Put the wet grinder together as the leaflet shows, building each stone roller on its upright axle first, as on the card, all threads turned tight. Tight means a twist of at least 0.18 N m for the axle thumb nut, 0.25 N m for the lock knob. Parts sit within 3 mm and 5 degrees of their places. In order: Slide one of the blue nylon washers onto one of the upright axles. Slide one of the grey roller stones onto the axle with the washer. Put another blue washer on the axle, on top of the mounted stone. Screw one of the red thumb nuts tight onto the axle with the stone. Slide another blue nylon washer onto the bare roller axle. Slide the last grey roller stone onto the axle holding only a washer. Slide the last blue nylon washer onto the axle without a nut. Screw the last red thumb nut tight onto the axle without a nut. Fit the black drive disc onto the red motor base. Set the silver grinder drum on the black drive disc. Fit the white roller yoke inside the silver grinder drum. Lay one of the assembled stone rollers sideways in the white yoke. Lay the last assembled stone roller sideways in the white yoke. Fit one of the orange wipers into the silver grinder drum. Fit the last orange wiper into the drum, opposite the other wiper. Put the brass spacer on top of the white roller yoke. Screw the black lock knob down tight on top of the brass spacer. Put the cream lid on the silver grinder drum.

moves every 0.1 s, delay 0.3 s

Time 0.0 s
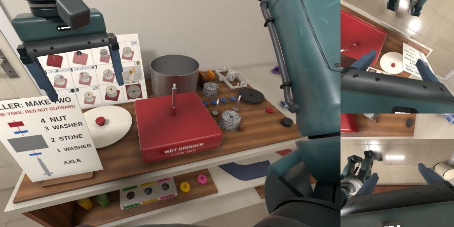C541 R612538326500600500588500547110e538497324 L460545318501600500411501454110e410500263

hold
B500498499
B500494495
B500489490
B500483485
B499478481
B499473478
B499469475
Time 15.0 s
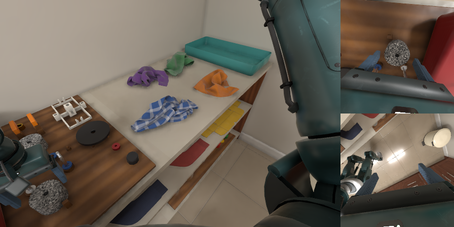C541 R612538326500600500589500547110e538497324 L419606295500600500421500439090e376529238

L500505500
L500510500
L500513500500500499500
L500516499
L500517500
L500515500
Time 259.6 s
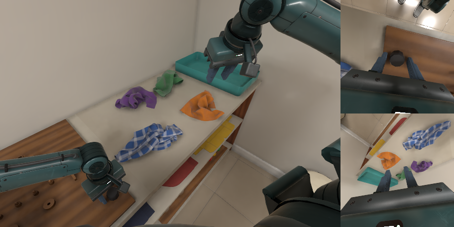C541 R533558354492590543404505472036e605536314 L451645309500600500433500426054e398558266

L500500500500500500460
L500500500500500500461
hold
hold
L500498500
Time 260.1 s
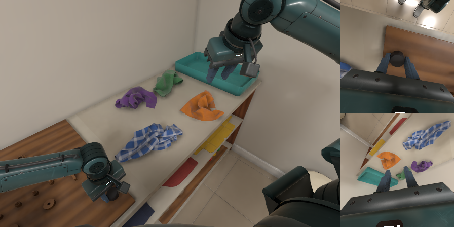C541 R533558354492590543404505472036e605536314 L451645309500600500432500426038e398558266

L500495500
L497486498500497499500
L493476496499494499500
L485465491499489499500
L477458485499485499500e474474479
L468456480499482499500e469471470
L463457477498480499500
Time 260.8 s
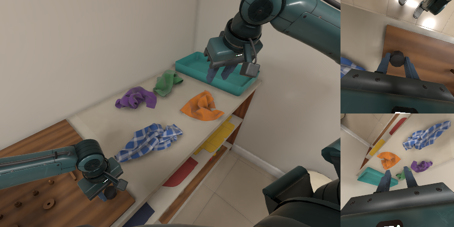C541 R533558354492590543404505472036e605536314 L449639308501600500436500424038e396555264

L460459474498480500500
L459461473498480500500
L457462471498479501500
L457463471499479501500e480481447
L457465470499478501500e484483445
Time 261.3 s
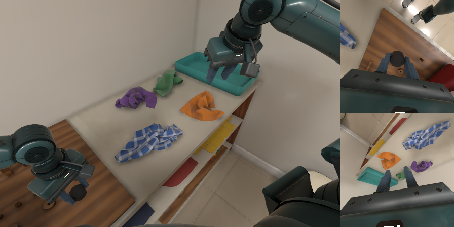C541 R533558354492590543404505472036e605536314 L433617298503600498463500407038e380542248

L457466469499477501500
L457467467500477501500
L457468466501476502500
L457471465501475502500
L456473464501473501500
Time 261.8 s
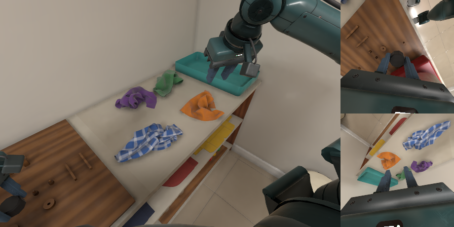C541 R533558354492590543404505472036e605536314 L411598282503600498502498400038e371534220

L455477462501472500500
L455482460501470500500
L456489458501469500500
L456496457501467500500
L457503456500466500500
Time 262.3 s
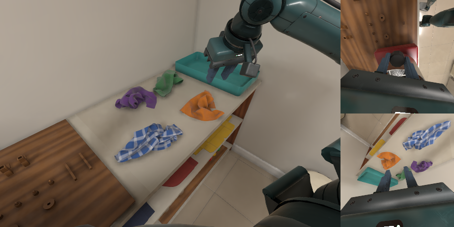C541 R533558354492590543404505472036e605536314 L388583263501600502547501412038e372536189

L459509457499466499500e519516468
L465515463498469499500e514514479
L473517473497475500500
L483514484497484500500
L492509494498492500500
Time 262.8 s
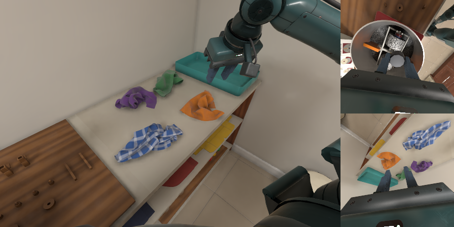C541 R533558354492590543404505472036e605536314 L366582240501600503589501454038e381544167

L497504499
hold
L500500500500500500500
hold
hold
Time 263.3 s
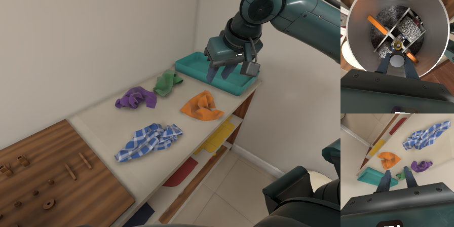C541 R533558354492590543404505472036e605536314 L358587232501600500598499479038e384546163

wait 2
L501500503
L501502507
L502505511
L502507512500500501500
L502508510
L501510506
L500510503
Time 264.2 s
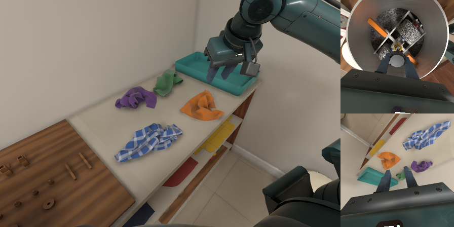C541 R533558354492590543404505472036e605536314 L358589235501600500598499479038e383545165

L500509501
L500507500
L500504500
hold
hold
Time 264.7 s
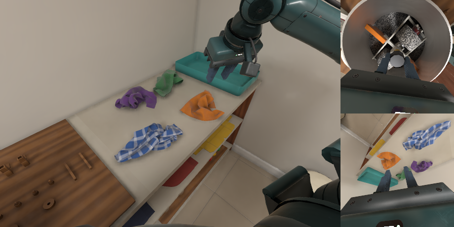C541 R533558354492590543404505472036e605536314 L359593238500600500598500479038e382544167

L501500500500517500500
L501500500500535500500
L501501500500548500500
L501501500500555500500
L501501500500559500500e502504499
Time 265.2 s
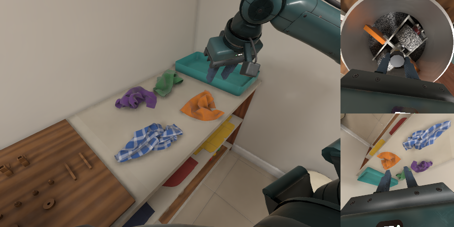C541 R533558354492590543404505472036e605536314 L359594238500600500596500471038e382544167

L501501500500560500500
L501501500500560500500
L501501500500560500500
L501501500500560500500
L501501500500560500500
